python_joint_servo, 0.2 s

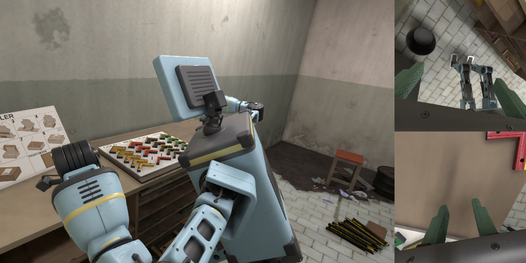R joints 92 123 -66 101 -75 86 73, 224 -672 955, 1 0 -100, -100 3 -1, 37. L joints 132 84 -72 118 -62 105 -138, 371 382 1043, 1 -26 -97, 0 -97 26, 110. Torso joints 356. Base. Camera 64 816 1486, 14 -93 -34, -98 -19 11
right.servo_j([1.611, 2.143, -1.151, 1.767, -1.311, 1.506, 1.277])
right.gripper.move(0.037)
left.servo_j([2.297, 1.467, -1.255, 2.058, -1.090, 1.830, -2.416])
left.gripper.move(0.110)
torso.move(0.356)
base.move(0.000, 0.000, 0.000)

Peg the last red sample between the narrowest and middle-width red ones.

right.servo_j([1.638, 2.238, -1.245, 1.735, -1.295, 1.475, 1.204])
